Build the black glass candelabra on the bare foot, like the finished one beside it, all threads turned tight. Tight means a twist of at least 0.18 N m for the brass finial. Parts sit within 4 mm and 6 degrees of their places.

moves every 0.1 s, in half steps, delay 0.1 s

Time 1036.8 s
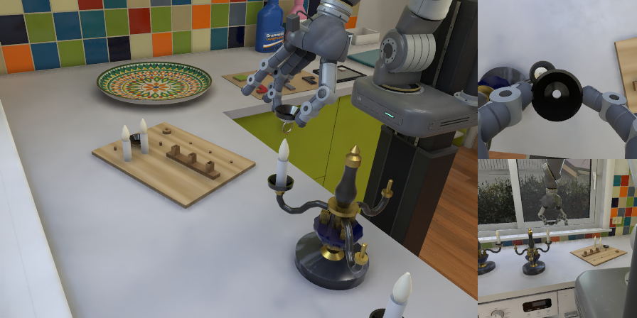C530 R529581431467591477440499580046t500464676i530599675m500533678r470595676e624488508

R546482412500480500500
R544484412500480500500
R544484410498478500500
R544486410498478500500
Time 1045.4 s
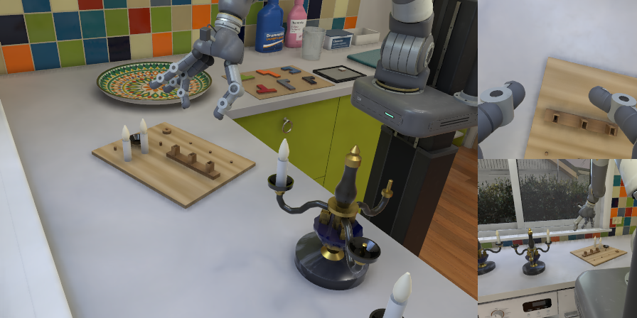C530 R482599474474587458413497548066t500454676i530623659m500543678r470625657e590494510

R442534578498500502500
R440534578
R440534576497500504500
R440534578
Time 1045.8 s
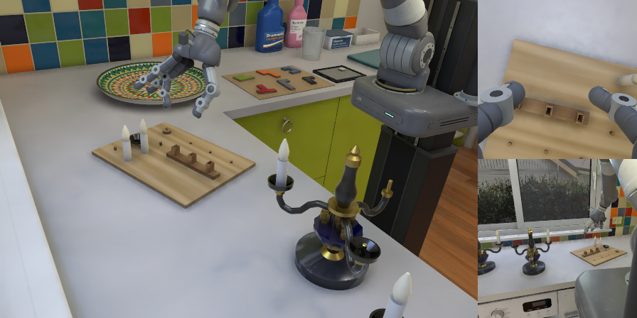C530 R468607491473586457412497548066t500454676i530623659m500543678r470625657e576500512

R439534580
R440534578498502502500e438542519
R440534576497502504500
R442534576
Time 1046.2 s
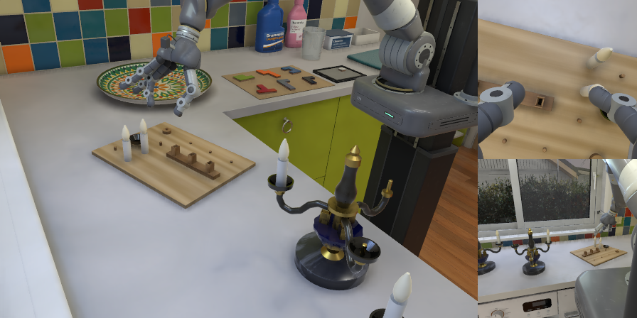C530 R455615509472585456412496548066t500454676i530623659m500543678r470625657e561508517

R442532578
R442536576498502502500
R448546563497502504500
R460554551
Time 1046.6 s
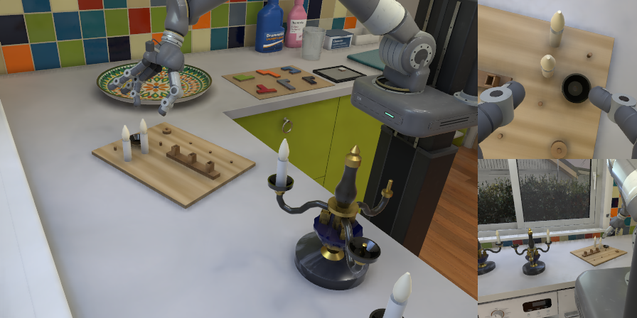C530 R442623525471584455413496549066t500454676i530623659m500543678r470625657e547520525

R475554533
R487552516
R495542505
R500528500
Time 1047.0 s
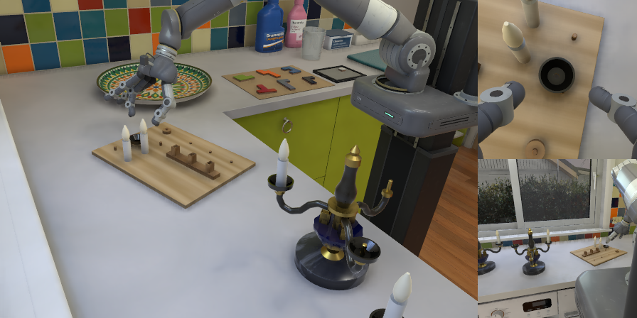C530 R437634532470584455413495549066t500454676i530623659m500543678r470625657e540530531

R502514498
hold
hold
hold
R495510493
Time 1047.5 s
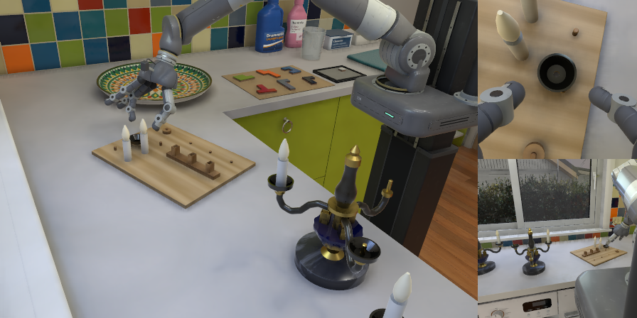C530 R437637532470584455413495549066t500454676i530623659m500543678r470625657e539531531

R492520489e489520492
R488530484e487526490
R487532482e485528494
R487532482498500502500e486526496
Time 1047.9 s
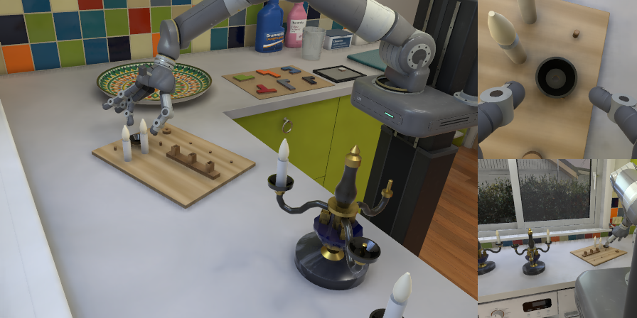C530 R435641529470584455413495549066t500454676i530623659m500543678r470625657e537535530

R490530484
R492522489500500500500
R495514491t500504500i500502498m500496500
Rt500512500m500488500
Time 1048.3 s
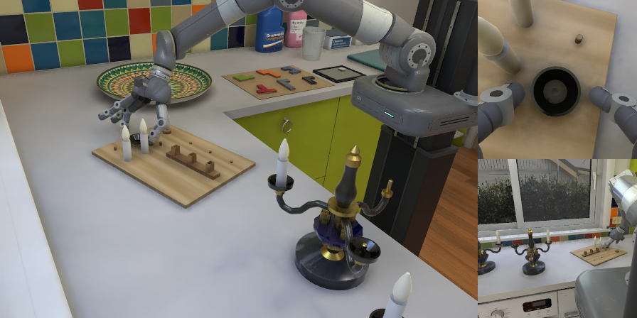C530 R433647526470584454413496549066t500454676i530623659m500543678r470625657e534540529

R500502498t500503500i500501499m500495500r500498501
Rt500508499i500499501m500490498r500493506
Rt500512498i500495504m500484496r500493506
Rt500513497i500492506m500484496r500492506
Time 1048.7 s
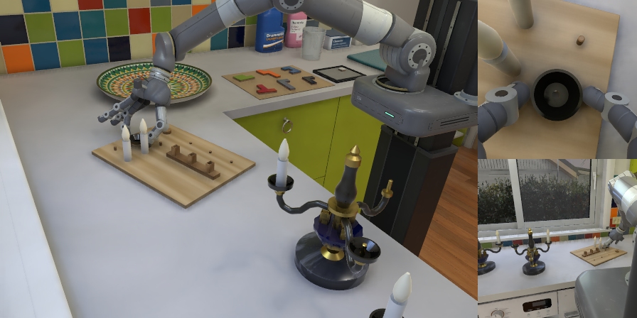C530 R433648525470584454413496549053t500460676i530621660m500535678r470623658e534541529

R498502502t500512498i500491507r500492506
Rt500512498i500492506m500487497r500492506
Ri500492505r500492505
Ri500494504r500492505
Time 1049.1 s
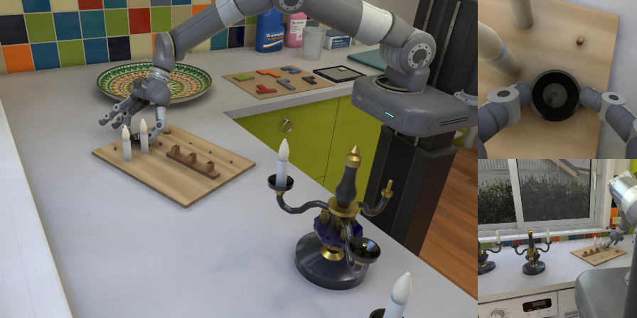C530 R433648525470584454413496549046t500462675i530613667m500532677r470613666e534541529

Ri500495503m500486497r500492505
R500500502i500494503r500492505
R500486502i500495503r500492505
R500466500i500496502r500493504
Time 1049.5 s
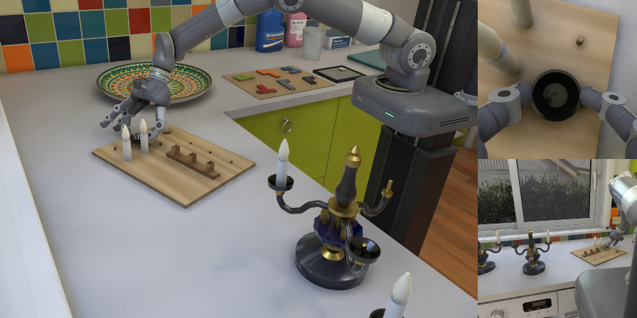C530 R433648525470584454413496549046t500463676i530605672m500532677r470604672e534541529

R500436498i500496502m500485496r500495502
R500416498
R502402498
R507400497i500497501r500498501
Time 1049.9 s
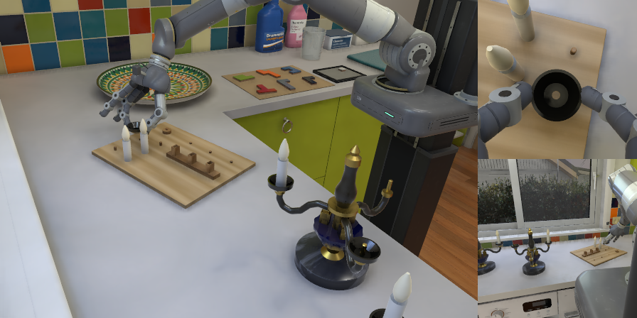C530 R432636525470584454413495549046t500463676i530600674m500533677r470596676e537534529

R518406489500498500500
R534420477500496500500e539448482
R552440465500494500500i500497501
R568460454500494500500
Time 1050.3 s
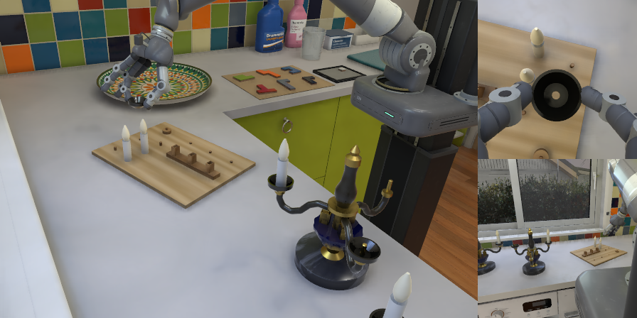C530 R437615523470583454412495548046t500463676i530597675m500533677r470595676e545522526

R581476447500494498500
R587488444500492498500
R588494442500492500500
R588496442500492500500
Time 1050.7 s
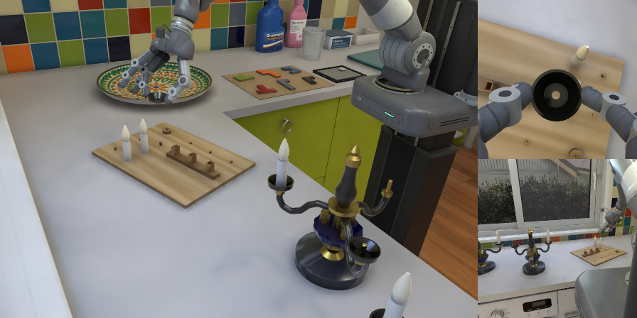C530 R454609512472583453410494544046t500464676i530594676m500533677r470594677e559508521

R588496442500492498500
R588494442500492498500
R588494442500492498500
R588494442498492498500e563468497
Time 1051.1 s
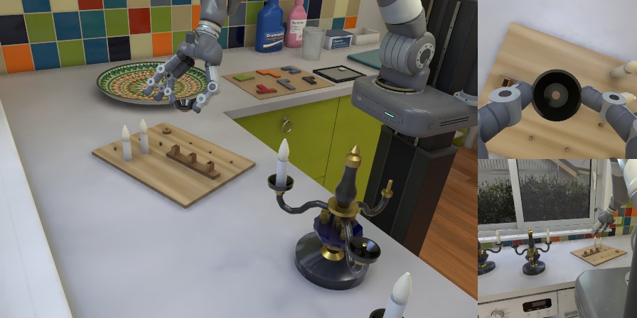C530 R473608499474583451408494539046t500464676i530594676m500533677r470594677e574498520

R588494442498492498500
R588494442500492498500
R587494444500492500500
R587494444500492500500
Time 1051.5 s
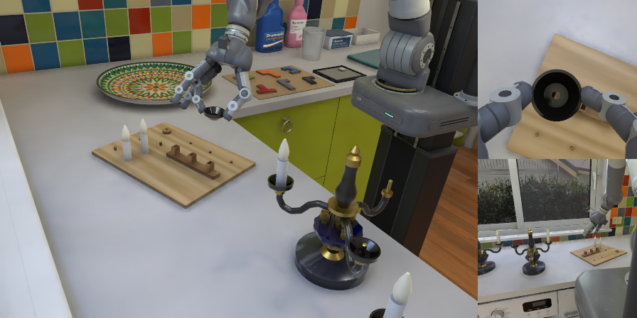C530 R493607486477583449406494534046t500464676i530594676m500533677r470594677e588491521

R587494444500492498500
R588494442500492498500
R586494442500492500500
R588494442500492500500
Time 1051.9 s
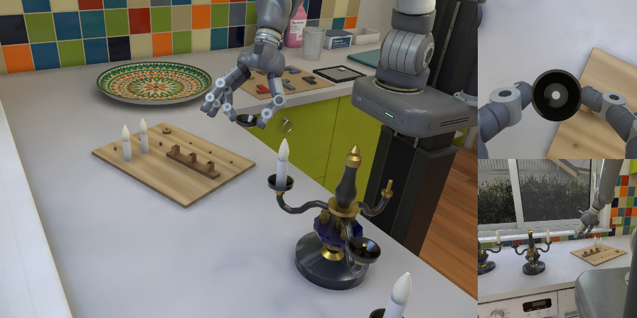C530 R512606474479583448404494529046t500464676i530594676m500533677r470594677e601486527

R587494444500492500500
R587494444500492498500
R588492442500492498500
R586492442498492500500
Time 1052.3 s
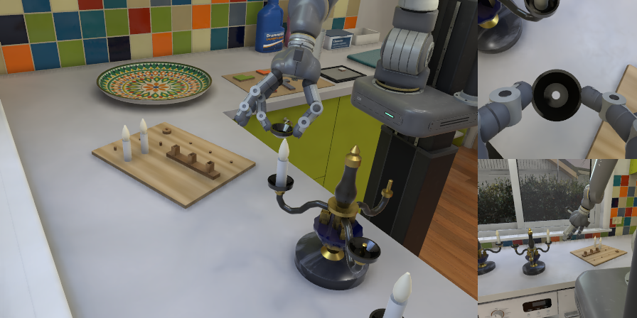C530 R532604461482583447403494523046t500464676i530594676m500533677r470594677e611483533

R587494444498492500500
R587494444500492500500
R588494442500492500500
R588494442498492498500
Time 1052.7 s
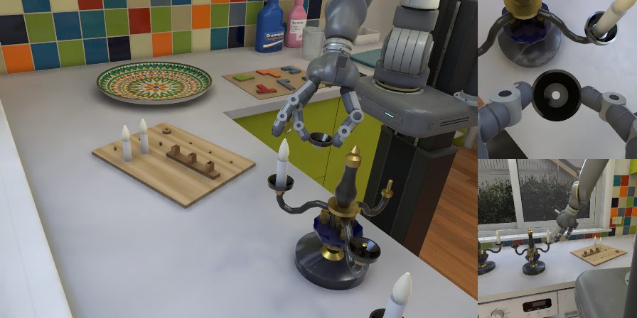C530 R551603448485583446402493518046t500464676i530594676m500533677r470594677e616482538

R587494444498492498500
R585492446500492500500
R576494451500494500500
R565496457498496500500
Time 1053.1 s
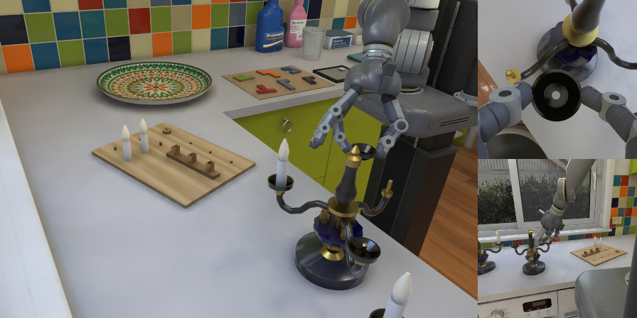C530 R570602436488583445401493512046t500464676i530594676m500533677r470594677e619482539

R547508469498496500500
R531520480
R518526489500498498500
R507522495
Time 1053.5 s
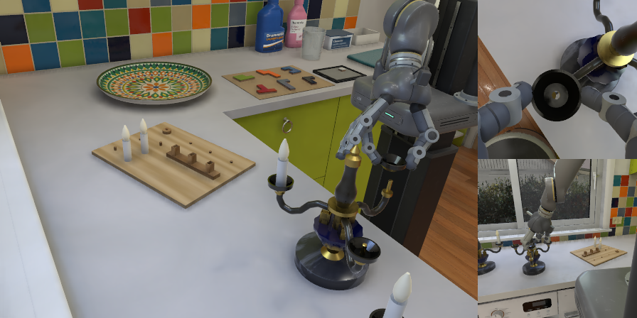C530 R581604429489583445401493510046t500464676i530594676m500533677r470594677e619482536

R502512500
hold
hold
hold
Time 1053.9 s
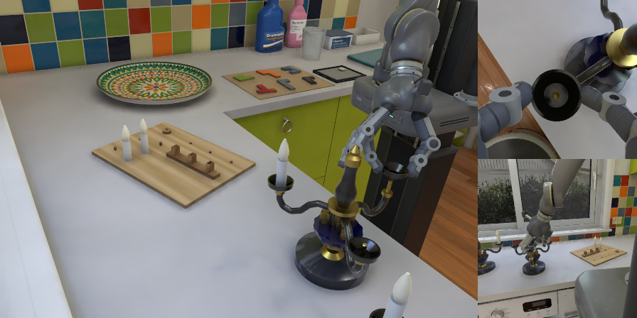C530 R582607428490583445401494509046t500464676i530594676m500533677r470594677e618483533

hold
R498504502
R498508502
R500512502
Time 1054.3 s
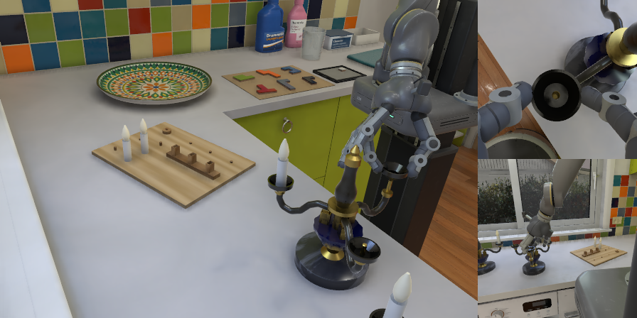C530 R582608428490583445401494509046t500464676i530594676m500533677r470594677e618483533

R500512502498500500500
R500510502
R500510502
R500510500
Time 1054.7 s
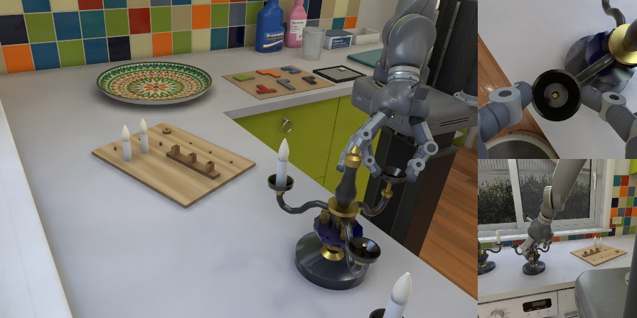C530 R582610428490582444401494509046t500464676i530594676m500533677r470594677e617483531

R500512500
R500512500
R500510500
R500510500
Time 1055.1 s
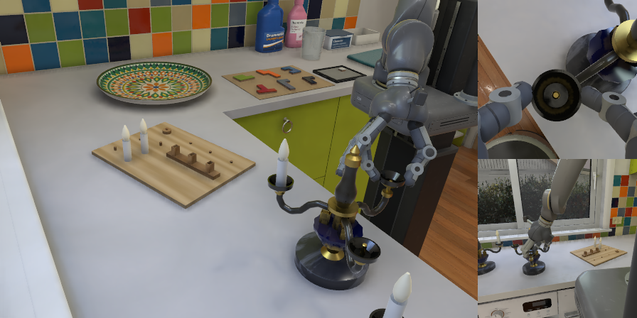C530 R582613428490582444401494509046t500464676i530594676m500533677r470594677e616483529

R500510500
R500510500
R500510500
R500510500
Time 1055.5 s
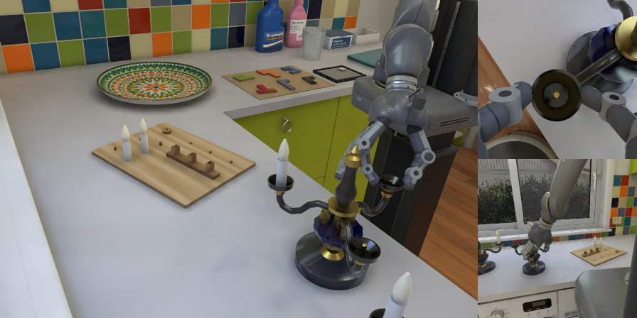C530 R582615428490582444401494509046t500464676i530594676m500533677r470594677e615484527

R500510500
hold
hold
hold
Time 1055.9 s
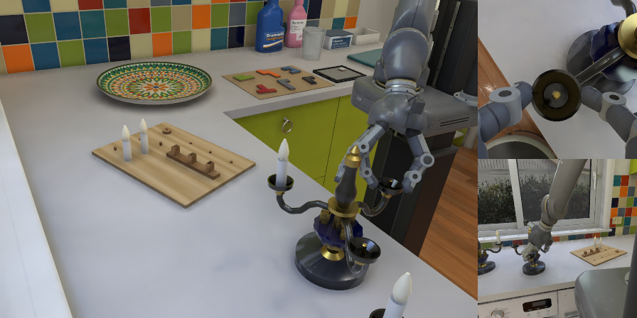C530 R582617428490582444401494509046t500464676i530594676m500533677r470594677e615484525

Rt500507499m500488497
Rt500502499m500496499
Rt500499500m500501500
Rt500498500m500502500
Rt500497500m500503500
R500498502t500496500m500504500
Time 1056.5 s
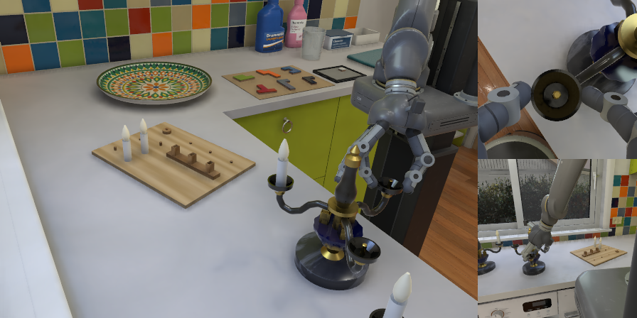C530 R582617428490582444401494509050t500462676i530594676m500535678r470594677e615484525

R501490508t500492500i500514493m500508500r500515492
R502478514t500494500i500520489r500517491
R503472519i500522486r500517490
R503470521i500516489r500516489
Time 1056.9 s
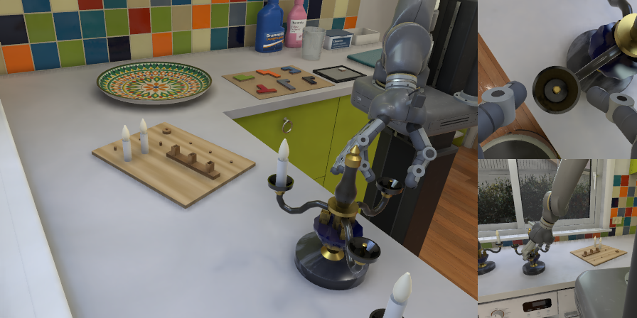C530 R583613430490582444401494509063t500455676i530609669m500542678r470608670e616483529

R502474516i500512491r500514489
R502482512i500508494r500511491
R501492506
hold
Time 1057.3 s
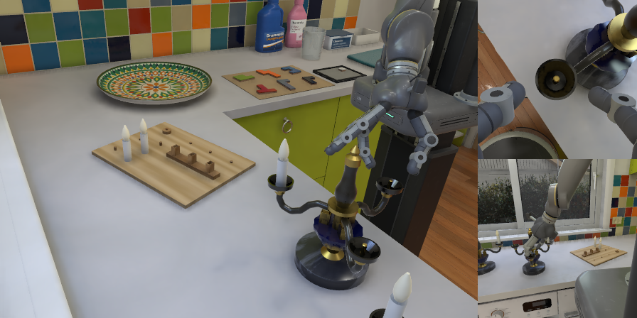C530 R583608434490582444401494509065t500455676i530624658m500543678r470623659e619482536

hold
hold
R498486502t500502500m500498500
R493474505500502500500t500511500m500490500
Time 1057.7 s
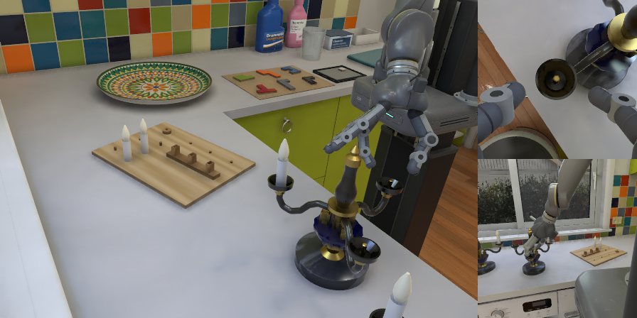C530 R583608434490582444401494509065t500455676i530624657m500543678r470624657e620482537

R480478515500506500500t500512500m500489500
R464490523498510500500t500512500m500489500
R444502534498516500500t500502500m500497500
R428512546498520500500t500505499i500498502m500492499r500496503
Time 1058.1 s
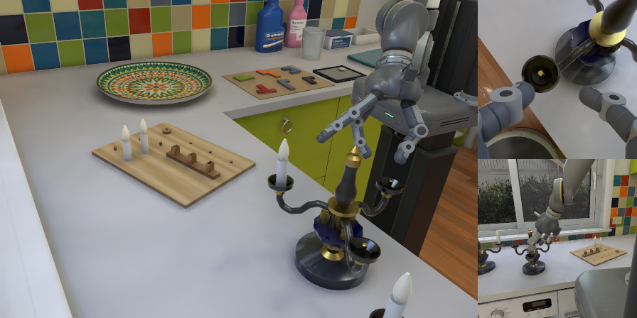C530 R577604437487582444401494515043t500466676i530624657m500532678r470624657e621482541

R421516553498522500500t500501500i500500499m500500501r500501500
R417516552498522502500t500505499i500499501m500494499r500499501
R415516554496524501500t500502501i500502498m500500501r500503498
R417516556496524499500t500502500i500502498m500496499r500501500
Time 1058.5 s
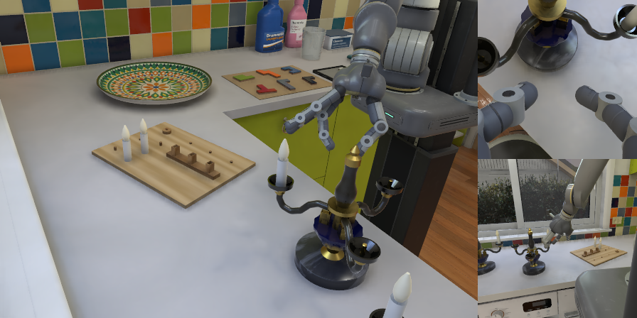C530 R559607449478580445405495531037t500468675i530621660m500528678r470623658e620482542

R415516556498524502500t500506499i500499501m500490498r500494505
R415514554498524502500t500501500i500503497m500501500r500500499
R417516552498524502500r500501499
R417514552498524502500t500498501
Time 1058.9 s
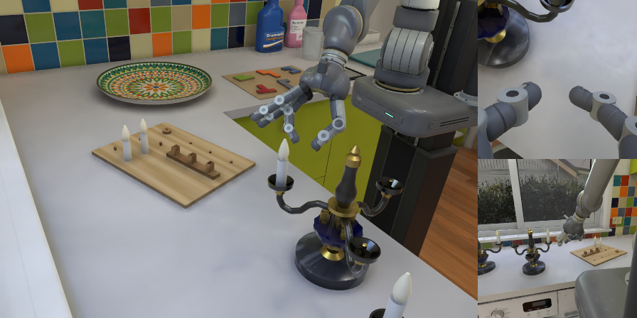C530 R540611461468579448412497548029t500471675i530621660m500524677r470621659e616482538

R415514554498524502500i500504496m500503501
R415512554498524502500
R415514554498526502500i500504496e468508461
R417514552497526504500i500505496
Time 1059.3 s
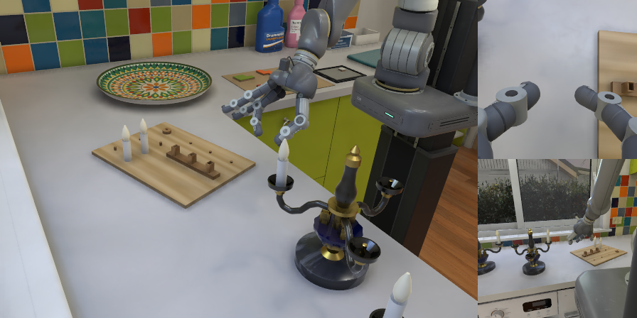C530 R521614473459578453423497563036t500470676i530622660m500529678r470624657e609484532

R418512550497524504500
R415512554498524502500i500503497
R415514556498524502500
R415514552497524504500
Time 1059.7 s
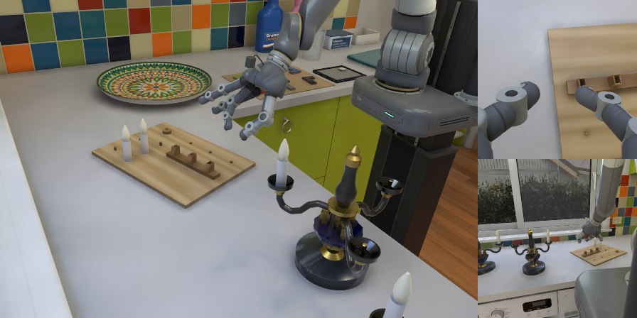C530 R503617485450576459435498576036t500470676i530625656m500529678r470624657e600487523

R415514552497524504500
R417514552497524504500
R415512552497524504500
R415512552497524504500
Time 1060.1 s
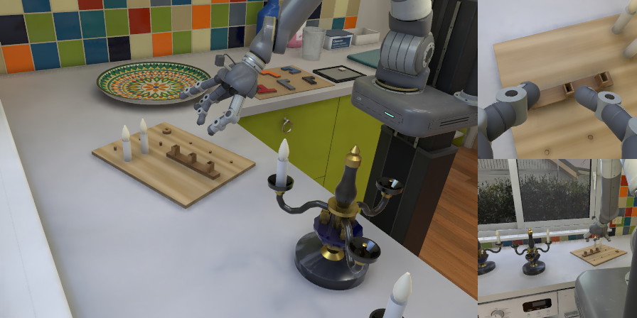C530 R484621497442575468450499587036t500470676i530625657m500529678r470624657e588492515

R417514552497524504500
R417514552497524504500
R422512547499522504500
R431512540499520504500
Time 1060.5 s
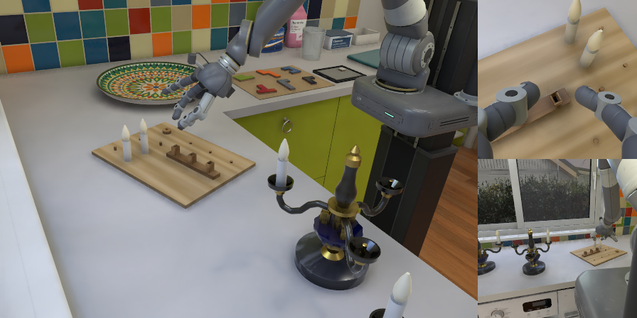C530 R465624509436573477466500594036t500470676i530625656m500529678r470624657e576500510

R443516528500516502500
R455518515500510502500
R467518505500506502500
R480514499
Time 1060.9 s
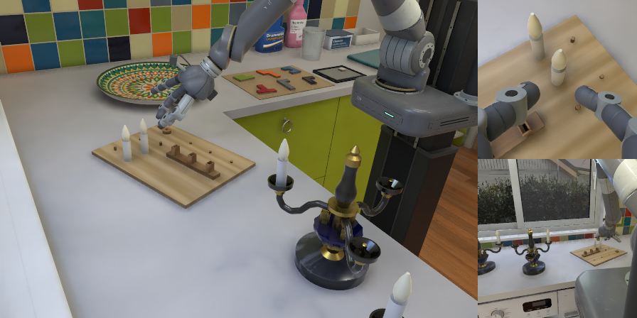C530 R453628515433572483476500597036t500470676i530625656m500529678r470624657e567507507

R490508497
hold
hold
hold
R492508499
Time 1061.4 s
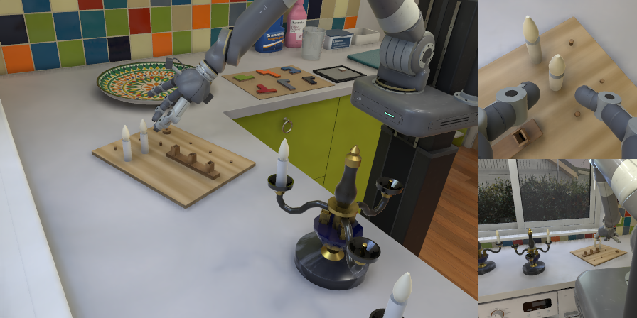C530 R451629514432572484477500597036t500470676i530625656m500529678r470624657e565510506

R482518497
R475526494
R473528494
R474528496
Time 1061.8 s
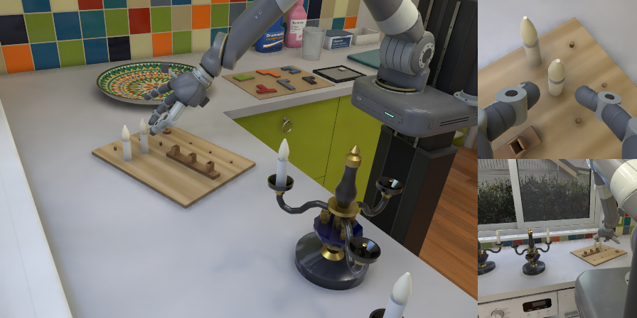C530 R448633513433572484476500597036t500470676i530625656m500529678r470624657e562513505

R477526494
R483518495
R488512496t500505500m500496500
Rt500511500m500488500
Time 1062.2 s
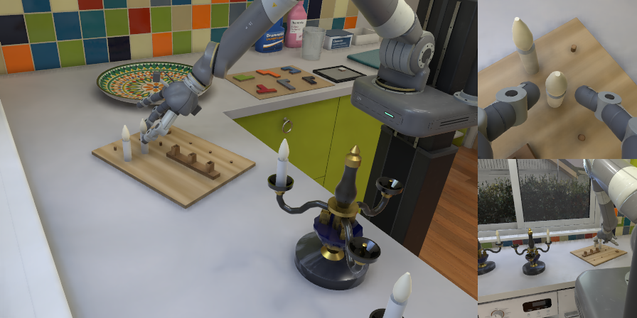C530 R442638512433572484476500597036t500470676i530625656m500529678r470624657e557519503

R498502500t500504499i500498501m500495499r500499501
Rt500503500i500500501m500498500r500501500
Rt500501500m500499500
Rt500506499i500498502m500491498r500498502
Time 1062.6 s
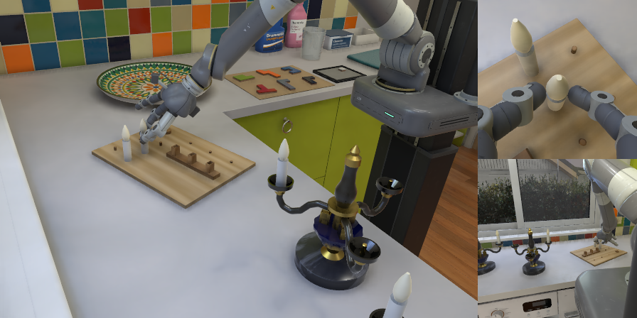C530 R442639512432572484477500597023t500476676i530623657m500522678r470624657e556520503

Rt500503500i500501500m500497500r500499500
Rt500503499i500500501m500497499
Rt500506498i500496504m500492497r500499501
Rt500510496i500493506m500485494r500496503
